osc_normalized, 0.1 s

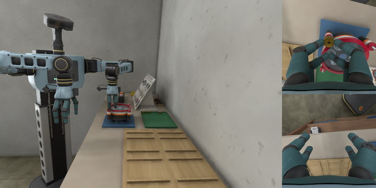R 501 -163 162, 2 0 -100, -66 75 -1, 87, tips 19 -52 131, 19 52 131, -19 52 131, -19 -52 131. L 434 140 124, 0 0 -100, -83 56 0, 20, tips 19 18 131, 19 -18 131, -19 -6 126, -19 6 127. Base. Camera 1146 -446 422, -62 75 -23, 76 65 5

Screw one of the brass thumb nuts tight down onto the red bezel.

[0.000, 0.000, 0.000, 0.000, 0.000, 0.000, -0.57, 0.000, 0.000, 0.000, 0.000, 0.000, 0.000, 0.000, 0.000, 0.000, 0.000, 0.000, 0.000, 0.000, 0.000, 0.000, 0.000, 0.000, 0.000, 0.88, 0.000, 0.025, 0.006, 0.000, -0.038, 0.013, 0.000, -0.019, 0.006, 0.000, 0.019, 0.007, 0.000, 0.000, 0.000]
